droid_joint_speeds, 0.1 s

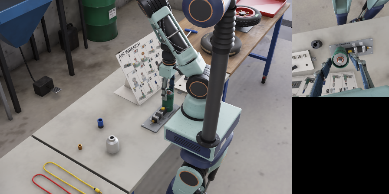R joints -14 34 -54 140 59 32 86, 283 -177 940, 0 -1 -100, -9 100 -1, 70. Torso joints 446. Base. Camera -408 1020 2029, 44 -64 -63, -83 -56 -1

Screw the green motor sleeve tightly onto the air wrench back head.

[0.24, -0.16, 0.28, 0.00, -0.26, -0.17, -1.07, 0.49, 0.000, 0.000, 0.000, 0.00]
